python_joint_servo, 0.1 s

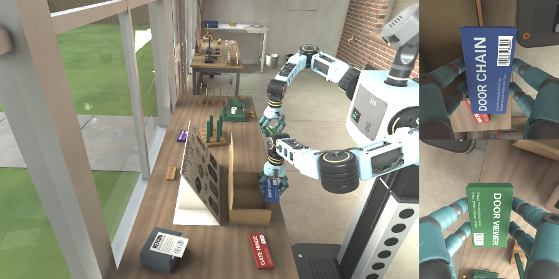R joints 115 64 -124 126 92 -75 42, 387 -242 238, 0 0 -100, 96 27 -1, 44, tips 19 -29 131, 19 31 131, -19 31 131, -19 -29 131. L joints 78 23 -102 98 76 -75 72, 416 38 128, -1 0 -100, -99 11 1, 49, tips 19 32 131, 19 -33 131, -19 -33 131, -19 32 131. Torso joints 768. Base. Camera 657 891 864, 2 -86 -51, -100 -3 2
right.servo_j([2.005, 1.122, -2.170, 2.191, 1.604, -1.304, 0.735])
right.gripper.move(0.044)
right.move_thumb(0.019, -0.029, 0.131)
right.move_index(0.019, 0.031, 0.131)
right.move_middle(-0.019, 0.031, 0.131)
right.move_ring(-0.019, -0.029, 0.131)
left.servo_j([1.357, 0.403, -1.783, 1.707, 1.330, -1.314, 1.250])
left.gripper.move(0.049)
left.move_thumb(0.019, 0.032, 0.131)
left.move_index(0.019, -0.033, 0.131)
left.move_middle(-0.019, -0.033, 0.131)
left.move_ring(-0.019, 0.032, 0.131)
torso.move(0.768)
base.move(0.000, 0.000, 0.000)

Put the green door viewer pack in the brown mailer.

right.servo_j([2.004, 1.124, -2.171, 2.192, 1.603, -1.302, 0.734])
right.gripper.move(0.029)
right.move_thumb(0.019, -0.018, 0.129)
right.move_index(0.019, 0.014, 0.127)
right.move_middle(-0.019, 0.014, 0.127)
right.move_ring(-0.019, -0.014, 0.127)
left.servo_j([1.359, 0.221, -1.742, 1.391, 1.395, -1.321, 1.199])
left.gripper.move(0.034)
left.move_thumb(0.019, 0.022, 0.129)
left.move_index(0.019, -0.016, 0.127)
left.move_middle(-0.019, -0.016, 0.128)
left.move_ring(-0.019, 0.017, 0.128)
